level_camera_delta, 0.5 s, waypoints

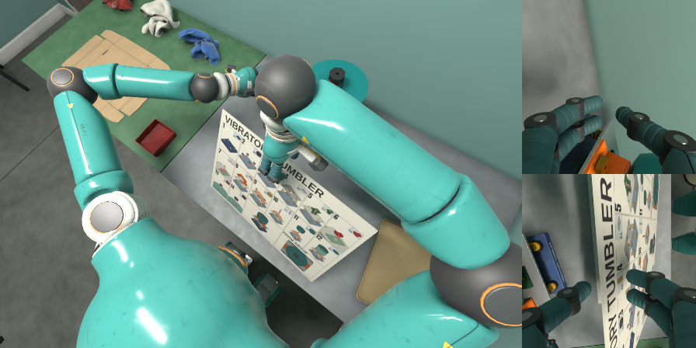R 4 464 187, 0 100 0, -68 0 -73, 36, tips 0 -27 145, 12 26 147, -12 26 147. L -19 591 519, 75 47 47, 39 -88 26, 13, tips 0 16 145, 12 -14 147, -12 -14 147. Base. Camera 728, -10 94 33, 99 10 0

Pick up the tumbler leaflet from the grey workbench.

R500502500500500500482t500510500i500491500m500491500 L500500500500500500501t500500500i500500500m500500500
